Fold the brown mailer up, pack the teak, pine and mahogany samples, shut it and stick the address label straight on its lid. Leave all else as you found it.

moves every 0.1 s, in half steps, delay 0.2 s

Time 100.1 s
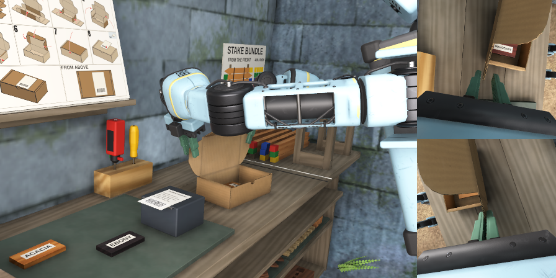C513 R536577597473593473425497566002e627531609 L492579544523593530575503434009e513528457

hold
R503500499498508499500 L501500503498492499500
R507500499495528496500 L502500505497476497500
R511500494494548493500 L506500505496458494500
R514500484498564495500 L516500498497440497500
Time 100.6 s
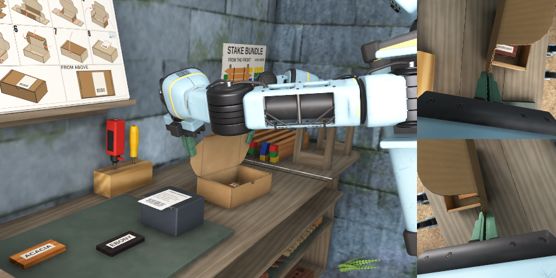C513 R536577597472593474428498570002e629531610 L492579544523593530578501437002e513528457

R515500476501572498500 L523500493498428499500e488496444
R511500470501574498500e514522502 L529500493498424499500e490490454
R505500469501576498500e496550485 L530500496498424499500e495494472
R499500469503578499500e478562470 L530502501498422499500e502518490
R494500469503582499500e465546467 L530502507498420499500e512550512
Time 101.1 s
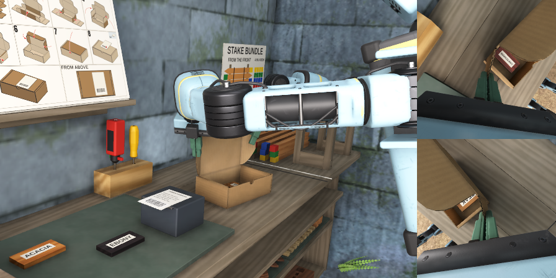C513 R540577592464593490475501597002e635533612 L497579543506593536599499486002e511528448

R490500469503582499500 L530502511499418497500e522570534
R487500470503580499500 L527502514499418497500e524558550
R486500472504574502500 L524504515500426500500
R491504476507554508500 L522508510506448505500
R501510478516530518500 L521514498516470514500
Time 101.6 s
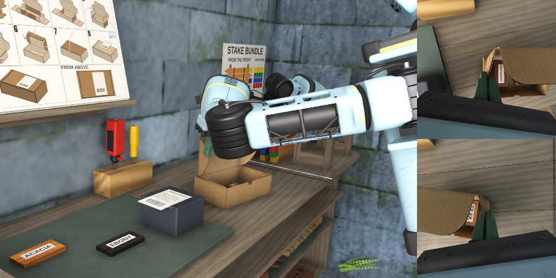C513 R538577584469593519555501584002e623544602 L505579545477593528577500564002e515540454

R515524476531512534500 L524526487528486530500
R525534474541502545500 L528536477539496544500
R525540474544498548500 L527542475540500547500
R521540479539498544500 L520542480537500545500
R514538484534498537500 L514538489529500537500e524548462
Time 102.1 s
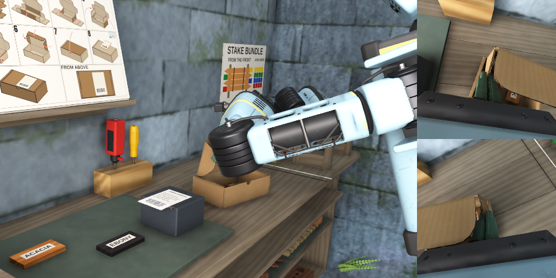C513 R541582578451573547571502571002e628553600 L511584543448573544563497578002e518552443

R510532487524498529500 L510532492522500530500e520534476
R506522492511498514500 L504520495510500516500
hold
hold
R500500500500500500500
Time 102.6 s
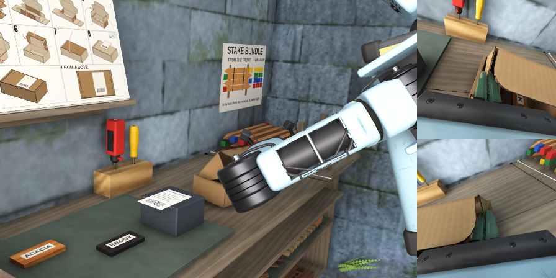C513 R544588576435544562570504571002e632560598 L515591540433544559564495577002e522560436

hold
hold
L497504501
R500500500500500500500
hold
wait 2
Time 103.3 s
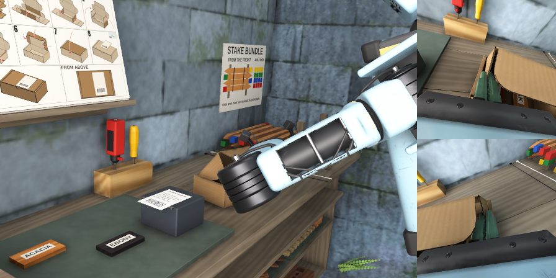C513 R544588576436545562571503571002e632560598 L515591540433545559564495577002e522560436

R500500500500500500536
hold
hold
hold
hold
R505500494500498500500
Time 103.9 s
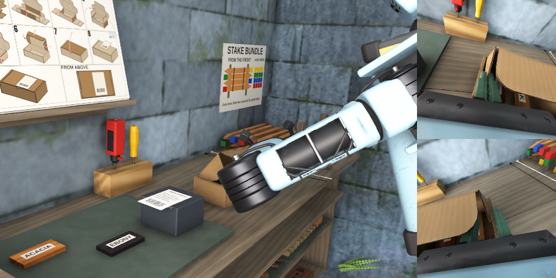C513 R544588576436545562571503571038e632560598 L515591540433546558564496577002e522560437

R514498484498496499500
R523492478
R529482474
R537478490500494491500 L500500500
R545478522497484477500e539462546
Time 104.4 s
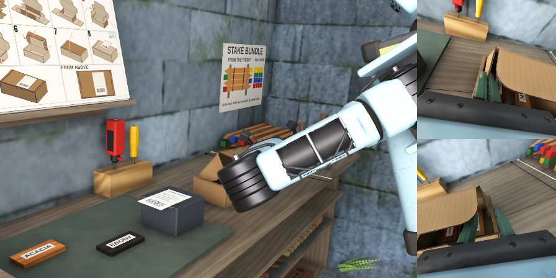C513 R548587572435546561569504572038e633561598 L515591540433546558564496577002e522560437

R541468540498470462500e549430566
R526454536499454449500e543408565
R508442521502442442500e524398555
R486434502503434440500e493398534
R465436484504430443500e463408514
